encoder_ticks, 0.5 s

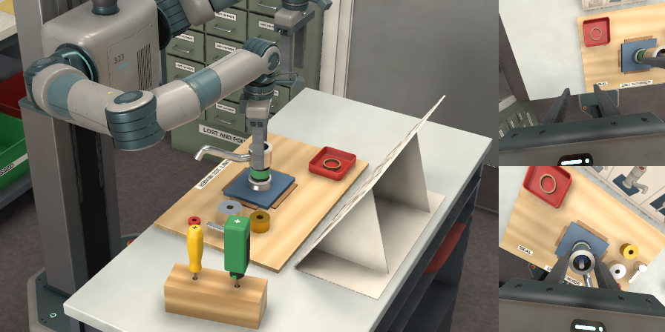R joints 105 28 -89 107 -76 93 -124, 553 -83 101, 2 1 -100, 39 -92 0, 53. L joints 119 38 -89 111 -62 99 -104, 500 168 210, 0 0 -100, 1 -100 0, 58. Torso joints 595. Camera 1344 -1508 1150, -42 72 -55, 86 51 1
3245,2363,1030,3262,1181,3102,641,53,3403,2485,1031,3311,1343,3171,862,58,595

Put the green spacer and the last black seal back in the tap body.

3238,2362,1026,3264,1174,3099,642,43,3403,2485,1031,3311,1343,3171,862,58,595
